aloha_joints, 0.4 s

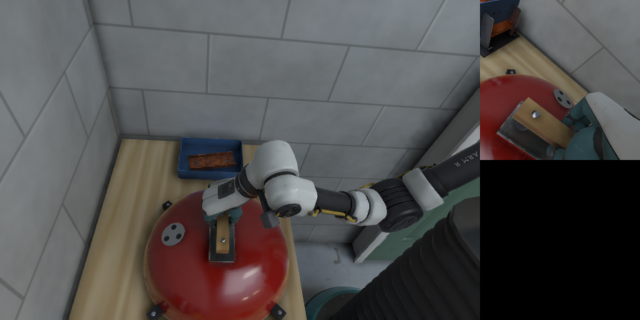R joints 34 2 84 -5 -86 9, 586 -267 180, -9 -1 -100, 98 -19 -9, 3, tips 16 31 123, 17 53 123, 7 46 63, -10 43 56, -22 42 51. Torso joints 433. Base. Camera 701 78 808, -24 -62 -74, -96 25 11
[0.586, 0.035, 1.462, -0.095, -1.496, 0.153, 0.03, 0.016, 0.031, 0.123, 0.017, 0.053, 0.123, 0.007, 0.046, 0.063, -0.010, 0.043, 0.056, -0.022, 0.042, 0.051, 0.433, 0.000, 0.000, 0.000]

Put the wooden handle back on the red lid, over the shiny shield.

[0.573, 0.036, 1.443, -0.093, -1.464, 0.157, 0.00, 0.017, 0.046, 0.119, 0.017, 0.045, 0.120, 0.007, 0.045, 0.063, -0.010, 0.043, 0.056, -0.022, 0.042, 0.051, 0.433, 0.000, 0.000, 0.000]
